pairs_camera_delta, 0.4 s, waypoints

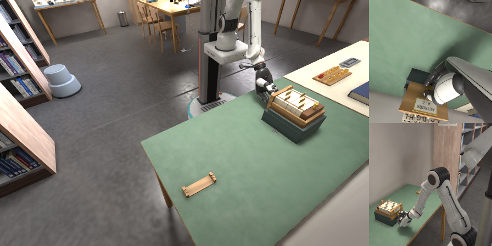R 485 -133 958, 27 72 -64, 19 61 77, 9, tips 22 48 177, 33 76 177, 8 81 176, -14 61 79, -31 59 72. Base. Camera 1492, -6 -71 -70

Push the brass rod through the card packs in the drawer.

position x=+2 y=+4 z=-1 rotation rx=+2.1 ry=+2.0 rz=-2.1 grip=-9 thumb thumb_x=-1 thumb_y=+28 thumb_z=-10 index index_x=-2 index_y=-9 index_z=-3 middle middle_x=-1 middle_y=-16 middle_z=-8 ring ring_x=+0 ring_y=+0 ring_z=+0 little little_x=+1 little_y=+0 little_z=+0 | base forward=+0 left=+0 turn_left=+0.0
